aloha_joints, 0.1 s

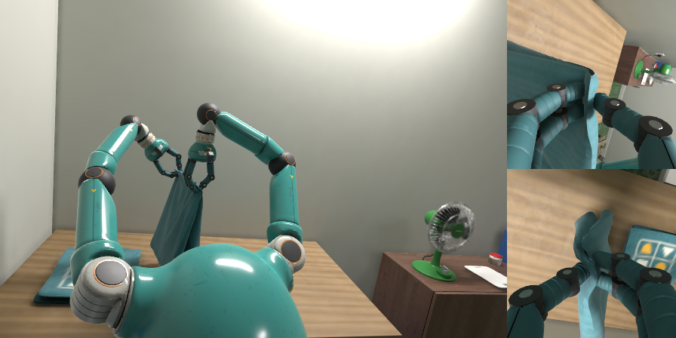R joints 163 59 -77 91 137 -110 -8, 365 -70 398, 0 5 -100, 6 100 5, 0, tips 0 -9 145, 12 8 146, -12 9 146. L joints 142 33 -65 34 -48 89 -48, 596 -85 399, -6 -75 -66, -4 -66 75, 4, tips 0 9 146, 12 -13 145, -12 -12 145. Torso joints 356. Base. Camera -560 342 669, 82 -54 -18, -53 -84 14
[2.482, 0.577, -1.128, 0.593, -0.840, 1.553, -0.830, 0.03, 0.000, 0.009, 0.146, 0.012, -0.013, 0.145, -0.012, -0.012, 0.145, 2.844, 1.023, -1.341, 1.581, 2.388, -1.922, -0.138, 0.00, 0.000, -0.009, 0.145, 0.012, 0.008, 0.146, -0.012, 0.009, 0.146, 0.356, 0.000, 0.000, 0.000]

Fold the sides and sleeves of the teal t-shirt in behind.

[2.482, 0.580, -1.128, 0.598, -0.840, 1.553, -0.827, 0.00, 0.000, -0.014, 0.133, 0.012, 0.003, 0.139, -0.012, 0.004, 0.139, 2.845, 1.023, -1.341, 1.581, 2.389, -1.922, -0.137, 0.00, 0.000, 0.014, 0.133, 0.012, -0.009, 0.138, -0.012, -0.007, 0.139, 0.356, 0.000, -0.001, 0.000]
